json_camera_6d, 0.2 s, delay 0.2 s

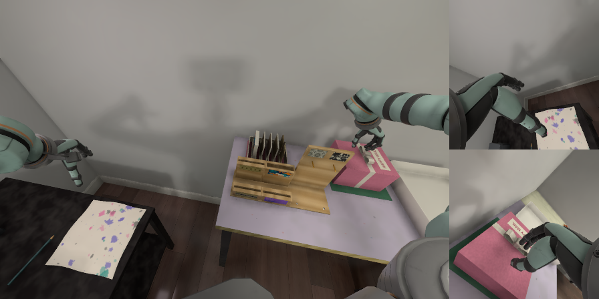R 510 -14 633, -3 67 74, 98 15 -11, 31, tips 12 18 104, 18 61 105, 3 61 105. L -367 46 440, -4 70 72, 31 69 -65, 81, tips 13 10 103, 18 -89 104, 3 -89 105. Base. Camera 577, 4 -69 -72
{"right": {"position": [0.510, -0.014, 0.633], "rotation": [0.186, -0.722, 0.667, 0.982, 0.155, -0.107], "gripper": 0.031, "thumb": [0.012, 0.018, 0.104], "index": [0.018, 0.061, 0.105], "middle": [0.003, 0.061, 0.105]}, "left": {"position": [-0.367, 0.046, 0.440], "rotation": [0.949, -0.194, 0.247, 0.312, 0.691, -0.652], "gripper": 0.081, "thumb": [0.013, 0.010, 0.103], "index": [0.018, -0.089, 0.104], "middle": [0.003, -0.089, 0.105]}, "base": [0.000, 0.000, 0.000]}

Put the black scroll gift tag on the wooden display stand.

{"right": {"position": [0.415, -0.030, 0.633], "rotation": [0.186, -0.761, 0.622, 0.983, 0.148, -0.113], "gripper": 0.031, "thumb": [0.013, 0.017, 0.104], "index": [0.018, 0.061, 0.105], "middle": [0.003, 0.061, 0.105]}, "left": {"position": [-0.368, 0.046, 0.440], "rotation": [0.949, -0.195, 0.246, 0.311, 0.692, -0.651], "gripper": 0.081, "thumb": [0.013, 0.010, 0.103], "index": [0.018, -0.089, 0.104], "middle": [0.003, -0.089, 0.105]}, "base": [0.000, 0.000, 0.000]}
